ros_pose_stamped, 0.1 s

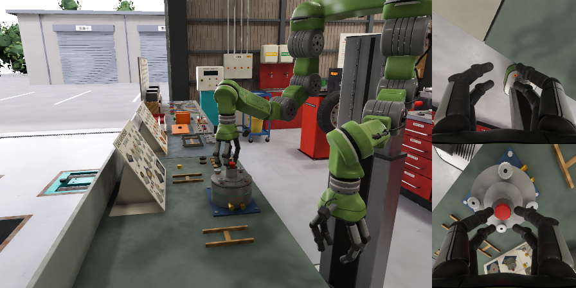R 502 -140 158, 0 0 -100, 87 50 0, 34, tips 18 -25 147, 18 25 147, -18 24 146, -18 -24 147. L 514 354 100, -1 0 -100, 18 -98 0, 37, tips 19 27 146, 18 -26 147, -18 -26 147, -18 27 146. Base. Camera 1040 719 519, -48 -83 -28, -87 50 -1
right_pose: {position: {x: 0.5016, y: -0.1399, z: 0.1579}, orientation: {x: -0.502, y: -0.865, z: 0.002, w: 0.001}}
right_gripper: {position: 0.0342}
right_thumb: {thumb_x: 0.0179, thumb_y: -0.0248, thumb_z: 0.1472}
right_index: {index_x: 0.0184, index_y: 0.0253, index_z: 0.1470}
right_middle: {middle_x: -0.0184, middle_y: 0.0235, middle_z: 0.1465}
right_ring: {ring_x: -0.0184, ring_y: -0.0239, ring_z: 0.1468}
left_pose: {position: {x: 0.5144, y: 0.3543, z: 0.0996}, orientation: {x: 0.996, y: 0.089, z: -0.003, w: 0.001}}
left_gripper: {position: 0.0372}
left_thumb: {thumb_x: 0.0186, thumb_y: 0.0270, thumb_z: 0.1464}
left_index: {index_x: 0.0184, index_y: -0.0263, index_z: 0.1467}
left_middle: {middle_x: -0.0184, middle_y: -0.0265, middle_z: 0.1465}
left_ring: {ring_x: -0.0184, ring_y: 0.0267, ring_z: 0.1463}
base: {forward: 0.0000, left: 0.0000, turn_left: 0.000}

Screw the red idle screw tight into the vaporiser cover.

right_pose: {position: {x: 0.5074, y: -0.1339, z: 0.1573}, orientation: {x: -0.278, y: -0.960, z: -0.002, w: 0.000}}
right_gripper: {position: 0.0340}
right_index: {index_x: 0.0184, index_y: 0.0252, index_z: 0.1471}
right_middle: {middle_x: -0.0184, middle_y: 0.0239, middle_z: 0.1466}
right_ring: {ring_x: -0.0184, ring_y: -0.0248, ring_z: 0.1469}
left_pose: {position: {x: 0.5141, y: 0.3542, z: 0.0998}, orientation: {x: 0.996, y: 0.089, z: -0.003, w: 0.001}}
left_gripper: {position: 0.0375}
left_thumb: {thumb_x: 0.0187, thumb_y: 0.0268, thumb_z: 0.1464}
left_index: {index_x: 0.0184, index_y: -0.0269, index_z: 0.1465}
left_middle: {middle_x: -0.0184, middle_y: -0.0266, middle_z: 0.1465}
left_ring: {ring_x: -0.0184, ring_y: 0.0268, ring_z: 0.1462}
